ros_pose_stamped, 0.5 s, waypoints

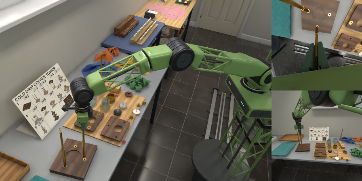R 1107 356 282, 0 0 -100, 11 -99 0, 9. Base. Camera 999 1159 1189, -12 -77 -63, -99 7 10
pose: {position: {x: 1.1069, y: 0.3564, z: 0.2820}, orientation: {x: -0.998, y: -0.057, z: -0.001, w: 0.002}}
gripper: {position: 0.0093}
base: {forward: 0.0000, left: 0.0000, turn_left: 0.000}

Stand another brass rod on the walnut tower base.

pose: {position: {x: 1.1069, y: 0.3541, z: 0.2738}, orientation: {x: -0.998, y: -0.056, z: -0.001, w: 0.002}}
gripper: {position: 0.0002}
base: {forward: 0.0002, left: 0.0004, turn_left: 0.000}
